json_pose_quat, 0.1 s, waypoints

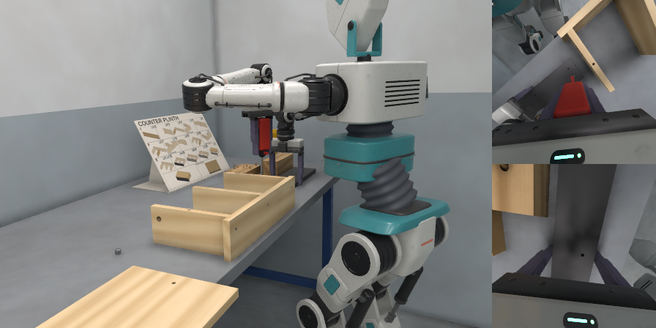R 406 17 13, 0 -1 -100, -90 -45 1, 100. L 333 194 167, 0 0 -100, 5 100 0, 42. Base. Camera -731 1043 420, 79 -58 -21, -60 -80 -3
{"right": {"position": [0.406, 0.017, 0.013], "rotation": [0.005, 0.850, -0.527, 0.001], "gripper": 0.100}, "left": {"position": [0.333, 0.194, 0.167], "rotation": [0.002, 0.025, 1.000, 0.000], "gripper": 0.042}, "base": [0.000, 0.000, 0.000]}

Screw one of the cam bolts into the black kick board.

{"right": {"position": [0.406, 0.017, 0.014], "rotation": [0.003, 0.850, -0.527, 0.001], "gripper": 0.090}, "left": {"position": [0.333, 0.194, 0.166], "rotation": [0.001, 0.024, 1.000, 0.000], "gripper": 0.032}}
